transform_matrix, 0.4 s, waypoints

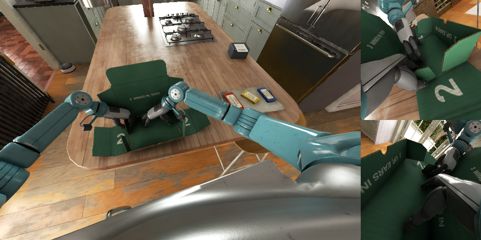R 471 -28 935, 2 2 -100, 20 98 3, 96, tips 15 -13 123, 21 106 124, 4 108 125. L 495 114 941, -9 -2 -100, -12 99 0, 0, tips 15 -39 124, 21 -53 125, 5 -54 124. Base. Head -18 55. Camera 100 -23 1475, 55 -18 -82, -31 -95 0
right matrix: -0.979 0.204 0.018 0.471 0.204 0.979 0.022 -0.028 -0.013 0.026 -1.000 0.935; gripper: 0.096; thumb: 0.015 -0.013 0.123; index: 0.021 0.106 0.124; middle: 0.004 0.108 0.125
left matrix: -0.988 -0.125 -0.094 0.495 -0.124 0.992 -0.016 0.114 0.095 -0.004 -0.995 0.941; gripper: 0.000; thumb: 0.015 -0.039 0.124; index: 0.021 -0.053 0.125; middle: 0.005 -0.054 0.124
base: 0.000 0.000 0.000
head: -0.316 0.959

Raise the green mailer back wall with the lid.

right matrix: -0.979 0.204 0.014 0.472 0.205 0.979 0.015 -0.028 -0.011 0.018 -1.000 0.932; gripper: 0.089; thumb: 0.016 -0.010 0.124; middle: 0.004 0.103 0.126
left matrix: -0.983 -0.126 -0.136 0.489 -0.126 0.992 -0.007 0.119 0.135 0.011 -0.991 0.918; gripper: 0.001; thumb: 0.015 -0.041 0.124; index: 0.021 -0.051 0.125; middle: 0.005 -0.052 0.125
